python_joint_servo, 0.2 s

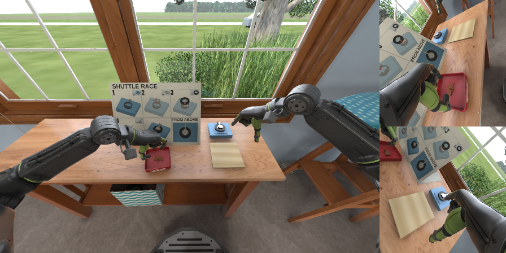R joints 62 60 -47 112 77 -76 10, 480 -230 136, 1 0 -100, 81 58 0, 72, tips 15 -12 123, 15 105 124, 6 44 74, -10 40 66, -21 39 59. L joints 53 55 -52 124 68 -69 12, 422 142 67, 1 -1 -100, -66 75 -2, 29, tips 16 -18 111, 15 -79 114, 6 -44 74, -10 -40 66, -21 -39 60. Torso joints 223. Base. Camera 105 -1 508, 74 0 -68, -1 -100 0
right.servo_j([1.090, 1.041, -0.820, 1.962, 1.341, -1.319, 0.177])
right.gripper.move(0.072)
right.move_thumb(0.015, -0.012, 0.123)
right.move_index(0.015, 0.105, 0.124)
right.move_middle(0.006, 0.044, 0.074)
right.move_ring(-0.010, 0.040, 0.066)
right.move_little(-0.021, 0.039, 0.059)
left.servo_j([0.922, 0.952, -0.903, 2.167, 1.189, -1.212, 0.213])
left.gripper.move(0.029)
left.move_thumb(0.016, -0.018, 0.111)
left.move_index(0.015, -0.079, 0.114)
left.move_middle(0.006, -0.044, 0.074)
left.move_ring(-0.010, -0.040, 0.066)
left.move_little(-0.021, -0.039, 0.060)
torso.move(0.223)
base.move(0.000, 0.000, 0.000)

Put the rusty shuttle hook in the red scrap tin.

right.move_thumb(0.016, -0.012, 0.123)
right.move_index(0.015, 0.106, 0.124)
right.move_ring(-0.010, 0.040, 0.065)
left.servo_j([0.956, 0.999, -0.862, 2.287, 1.242, -1.274, 0.298])
left.gripper.move(0.065)
left.move_thumb(0.016, 0.010, 0.124)
left.move_index(0.015, -0.103, 0.125)
